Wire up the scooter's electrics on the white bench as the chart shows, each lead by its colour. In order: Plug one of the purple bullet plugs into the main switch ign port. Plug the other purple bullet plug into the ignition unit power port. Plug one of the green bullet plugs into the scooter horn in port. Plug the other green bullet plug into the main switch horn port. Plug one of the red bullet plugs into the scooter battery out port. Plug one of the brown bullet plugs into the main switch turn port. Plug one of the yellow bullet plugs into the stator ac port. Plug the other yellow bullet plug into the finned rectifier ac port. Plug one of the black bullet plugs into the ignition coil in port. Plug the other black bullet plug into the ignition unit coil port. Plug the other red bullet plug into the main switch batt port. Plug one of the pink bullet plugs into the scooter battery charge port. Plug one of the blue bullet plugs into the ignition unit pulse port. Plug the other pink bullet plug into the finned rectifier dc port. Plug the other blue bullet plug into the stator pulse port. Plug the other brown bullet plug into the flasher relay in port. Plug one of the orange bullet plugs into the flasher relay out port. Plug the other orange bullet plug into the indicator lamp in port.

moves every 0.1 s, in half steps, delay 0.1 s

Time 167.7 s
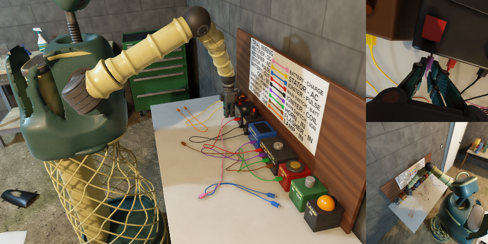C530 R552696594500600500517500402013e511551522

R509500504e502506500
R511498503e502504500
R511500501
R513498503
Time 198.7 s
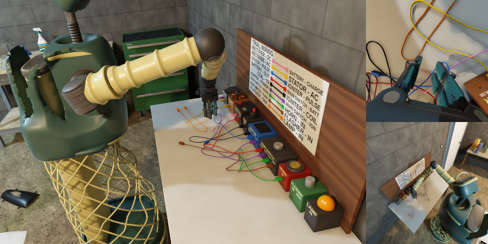C530 R524691586500600500556500583034e520565487

R490506435500420500500e498508435
R489506433500422500500e496508435
R489506433500422500500e493506434
R488508429498420500500e491506432
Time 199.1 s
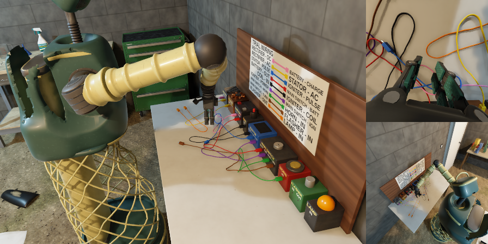C530 R522693571500600501499499600034e518567472

R487508423498420500500e488506429
R487512423500426500500e486506429
R487516425500432500500e485506434
R489524439498446500500e489510449
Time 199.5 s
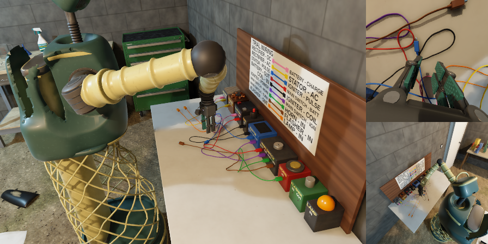C530 R519696554500600500445500584034e515568456

R494530458498464500500
R496528476498480500500
R498516492500492500500
R500506500
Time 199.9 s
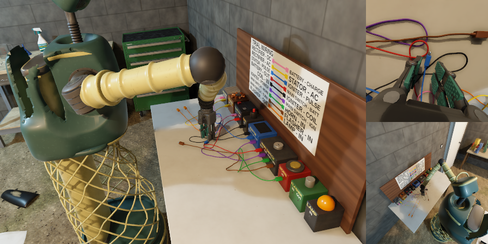C530 R518701548500600500431500572034e515570452

R500504500
hold
hold
R500498502500500500490
R500502502
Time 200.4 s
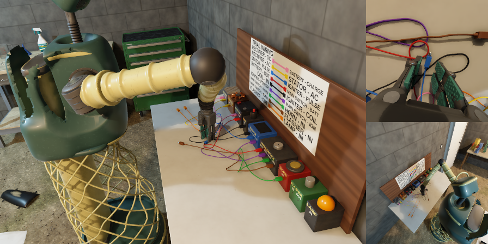C530 R518702548500600500431500572034e515571452

R502506500
R504510499500498500500
R502510501
R500510500
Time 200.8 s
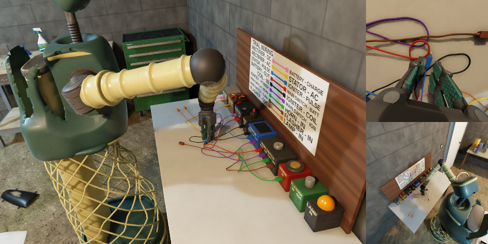C530 R518703548500600500430500571024e515572453

R498510500
R498512500e503512503
R500508500e502510500
Re501506496
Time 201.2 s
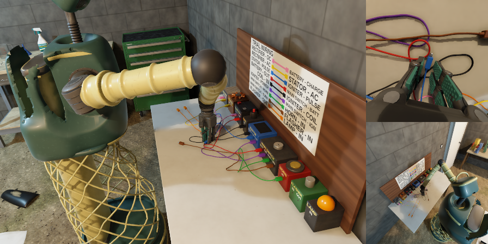C530 R518706548500600500430500571024e516573454

hold
R498500500
R498500500500500500476
R500500500
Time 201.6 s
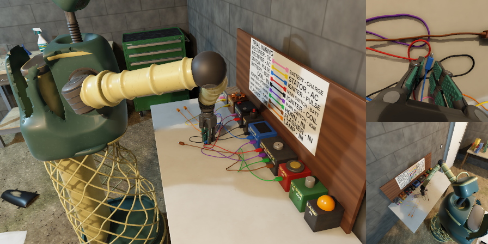C530 R518706548500600500430500571024e516574453

hold
hold
hold
R500486502
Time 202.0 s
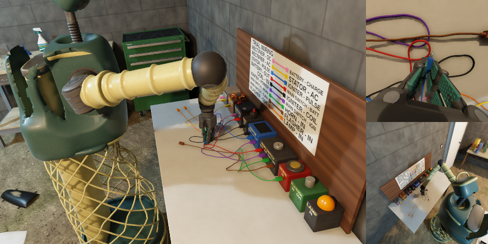C530 R518706548500600500430500571011e516574453

R500468502500502500500
R499446502500522500500
R499430502498546500500e483460482
R501422506498564500500e482458484
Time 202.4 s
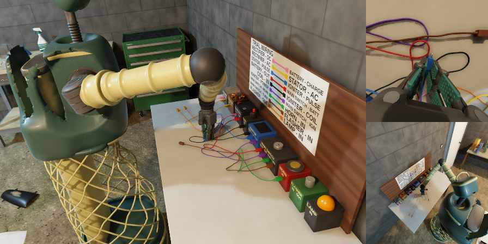C530 R518697548500600500439500579011e513567451

R502422510500572500500e481456490
R504428517500576500500e484454504
R507436527500576502500e488456518
R509450537500576502500e495464528
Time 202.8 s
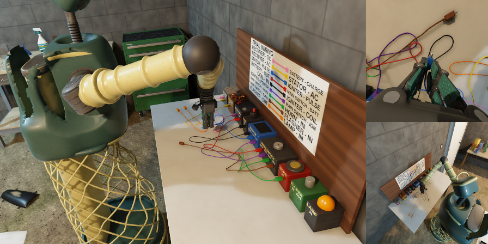C530 R519681551500600500490500599011e510557451

R512462547498578500500e501468545
R513472552498578500500e506472554
R514482556500576500500e506478558
R514492556502576500500e507484560
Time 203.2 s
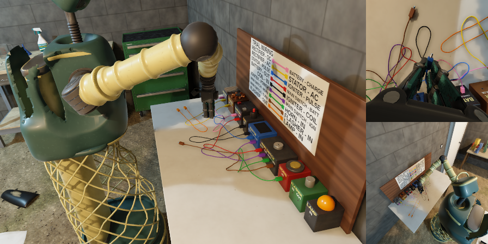C530 R522673561499600499547501588011e510551462

R514498556502576500500e506484564
R516502556500576500500e505484567
R514506556500576500500e505490569
R512512555500578500500e503490569
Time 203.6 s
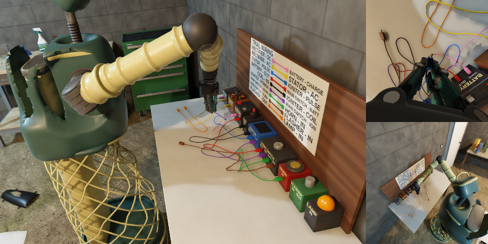C530 R525673574499600500588501547011e512548477

R513516552500578500500e501490570
R513520550500576498500e501494570
R513526550500576498500
R513532550502576500500
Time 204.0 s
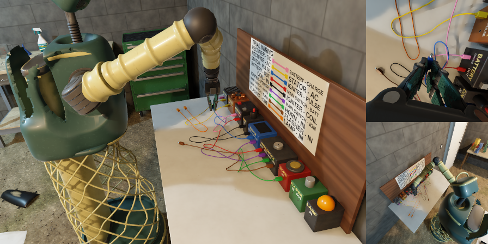C530 R528677585500600499600500490011e512546493

R512538547502576500500e499506568
R516538547500576500500e498510573
R521538548500578500500e495512578
R524534554500578498500e495516578
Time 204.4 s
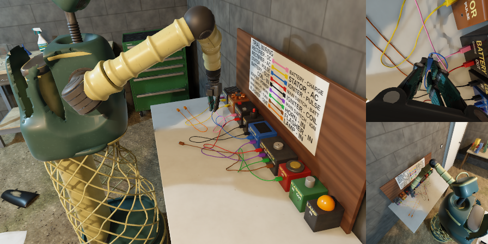C530 R532685596499600500577500437011e512549510

R529534559500576498500
R536532559502570500500
R539532556502564500500
R540524545501544498500e498532550
